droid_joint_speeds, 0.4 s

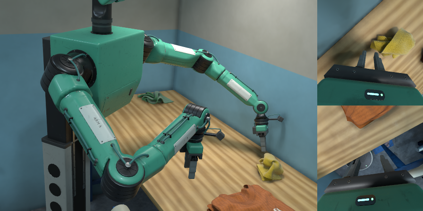R joints 61 26 -76 115 66 -102 49, 461 -53 1019, 0 -1 -100, 55 -84 1, 62. L joints 61 62 -91 61 112 -45 -11, 633 573 861, 29 -24 -93, 2 -97 26, 24. Torso joints 780. Base. Camera 798 -1107 1696, -38 85 -37, 90 43 6

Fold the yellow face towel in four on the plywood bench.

[0.00, 0.00, 0.00, 0.00, 0.00, 0.00, 0.00, 0.44, -0.16, -0.02, 0.23, -0.10, 0.19, -0.05, -0.88, 0.78, 0.000, 0.000, 0.000, 0.000]
